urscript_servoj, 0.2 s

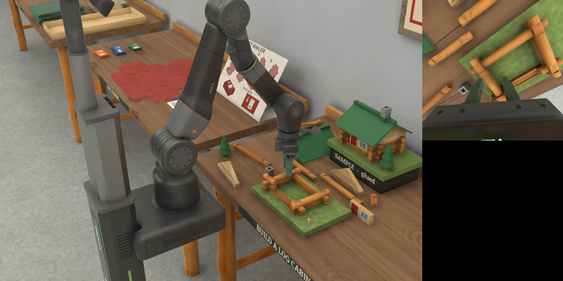R joints 2 34 109 -1 37 26, 433 -77 92, 0 -1 -100, -45 -89 1, 42. Torso joints 488. Base. Camera -432 -1228 1036, 39 77 -50, 88 -47 -4
servoj([0.0282, 0.5906, 1.9068, -0.0111, 0.6442, 0.4521])
rq_move(158)
set_torso([0.488])
set_base([0.000, 0.000, 0.0000])

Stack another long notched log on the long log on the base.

servoj([-0.1402, 0.5863, 1.9179, 0.0014, 0.6338, 0.8551])
set_base([0.000, 0.000, -0.0001])
